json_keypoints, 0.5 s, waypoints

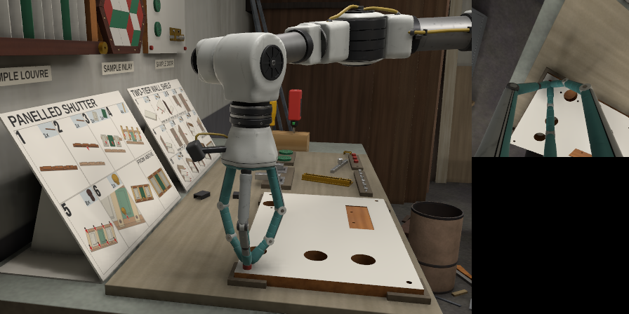R 692 -92 55, 1 0 -100, -45 -89 -1, 0, tips 0 -5 199, 5 3 199, -5 3 199. Base. Camera 890 503 360, -28 -93 -23, -96 29 1
{"arm": {"points": [690.4, -93.0, 174.7, 696.2, -83.5, 54.8, 687.1, -101.3, 54.6], "thumb": [0.0, -4.8, 198.6], "index": [4.5, 3.1, 198.6], "middle": [-5.5, 3.0, 199.2]}, "base": [0.0, 0.0, 0.000]}

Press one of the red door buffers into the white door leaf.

{"arm": {"points": [691.7, -92.6, 185.2, 696.7, -83.7, 65.2, 687.3, -102.0, 65.2], "thumb": [0.0, 2.1, 196.3], "index": [-6.2, -3.4, 195.5], "middle": [6.0, -3.4, 195.1]}, "base": [0.0, 0.1, 0.000]}
